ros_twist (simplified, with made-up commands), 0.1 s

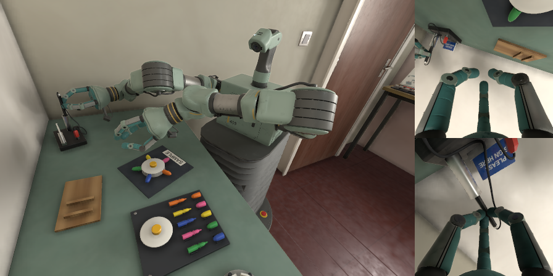R 584 -479 972, 99 -15 -3, 10 51 85, 3, tips 0 -6 147, 13 9 147, -7 5 147. L 563 -146 978, 66 -56 -50, 9 72 -69, 20, tips 0 18 146, 16 -9 146, -15 -9 147. Base. Camera 796 309 1324, -68 -47 -57, -62 78 10

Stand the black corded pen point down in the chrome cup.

right_twist: {linear: {x: 0.000, y: 0.000, z: 0.000}, angular: {x: 0.00, y: 0.00, z: 0.00}}
right_gripper: {position: 0.017}
right_thumb: {thumb_x: 0.000, thumb_y: -0.082, thumb_z: 0.009}
right_index: {index_x: 0.050, index_y: 0.030, index_z: 0.010}
right_middle: {middle_x: -0.067, middle_y: 0.040, middle_z: 0.014}
left_twist: {linear: {x: 0.000, y: 0.000, z: 0.000}, angular: {x: 0.00, y: 0.00, z: 0.00}}
left_gripper: {position: 0.021}
left_thumb: {thumb_x: 0.000, thumb_y: 0.000, thumb_z: 0.000}
left_index: {index_x: 0.000, index_y: 0.000, index_z: 0.000}
left_middle: {middle_x: 0.000, middle_y: 0.000, middle_z: 0.000}
cmd_vel: {linear: {x: 0.000, y: 0.000}, angular: {z: 0.00}}
